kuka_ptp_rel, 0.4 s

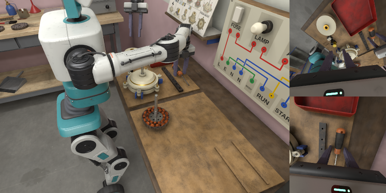R joints 90 -2 -101 49 -83 82 -37, 566 8 26, 1 0 -100, 100 -4 1, 50. L joints 129 59 -116 107 135 -87 102, 365 214 215, -22 -36 -91, 86 -52 0, 40. Torso joints 361. Base. Camera 67 -761 649, 25 70 -67, 94 -35 -2

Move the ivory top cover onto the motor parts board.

R: PTP_REL {A1 1.33, A2 0.38, A3 0.55, A4 0.89, A5 0.55, A6 1.14, A7 0.43}
